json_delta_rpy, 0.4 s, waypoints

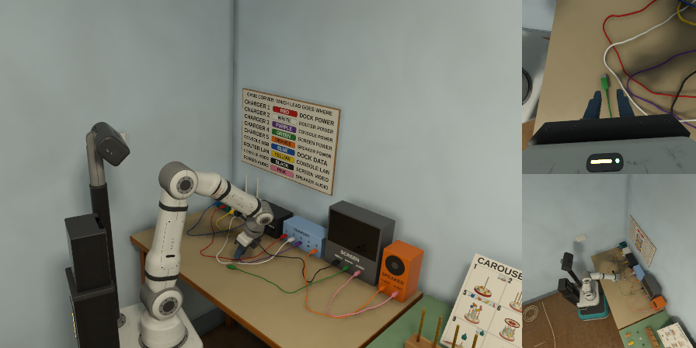R 408 126 74, -19 39 -90, 88 47 1, 28. Base. Camera -265 -1194 970, 46 81 -36, 87 -49 3

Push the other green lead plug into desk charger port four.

{"arm": {"position": {"x": -14.8, "y": 10.5, "z": -30.0}, "rotation": {"roll": 0.2, "pitch": 0.5, "yaw": 5.0}}, "base": {"forward": 0.4, "left": 0.0, "turn_left": 0.0}}
